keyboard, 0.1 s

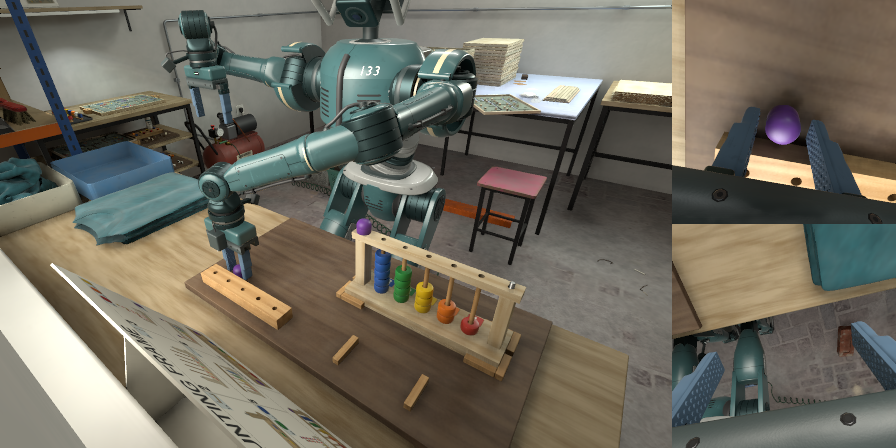R -330 248 968, 0 100 0, -79 0 61, 110. L -225 493 625, 1 100 0, 79 0 -61, 42. Base. Camera 530, -1 52 85, 100 3 0

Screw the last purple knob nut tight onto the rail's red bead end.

L> f1 x6
